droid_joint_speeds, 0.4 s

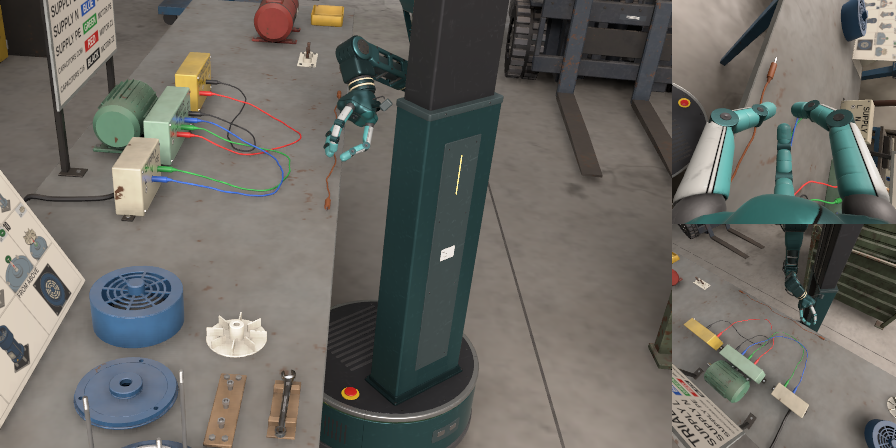R joints -84 -28 144 43 -104 31, -22 242 90, -29 72 -63, 66 62 41, 22, tips 0 -20 152, 16 10 152, -17 10 152. Torso joints 713. Base. Camera -1280 1260 815, 67 -55 -49, -61 -79 5

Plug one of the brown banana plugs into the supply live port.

[-0.35, 0.04, -0.25, -0.05, 0.22, 0.03, 0.85, 0.000, 0.000, 0.000, 0.000, 0.000, 0.000, 0.000, 0.000, 0.000, 0.000, 0.000, 0.000, 0.000]
